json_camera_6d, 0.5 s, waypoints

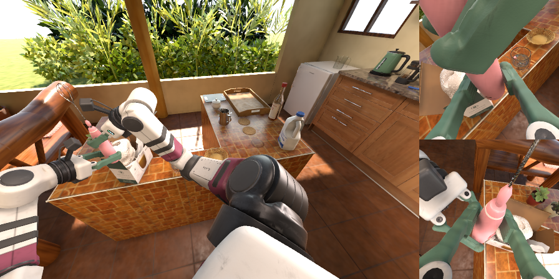R -351 -3 442, -83 44 35, -4 -67 74, 27. L -347 53 496, 35 -24 90, 92 26 -29, 32. Camera 660, 0 -74 -67
{"right": {"position": [-0.351, -0.003, 0.442], "rotation": [-0.559, -0.604, -0.568, -0.036, -0.667, 0.744], "gripper": 0.027}, "left": {"position": [-0.347, 0.053, 0.496], "rotation": [0.164, -0.936, -0.313, 0.921, 0.258, -0.292], "gripper": 0.032}}

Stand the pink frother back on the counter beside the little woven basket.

{"right": {"position": [-0.351, -0.003, 0.442], "rotation": [-0.559, -0.604, -0.568, -0.036, -0.667, 0.745], "gripper": 0.000}, "left": {"position": [-0.347, 0.053, 0.496], "rotation": [0.163, -0.936, -0.313, 0.921, 0.258, -0.292], "gripper": 0.062}}
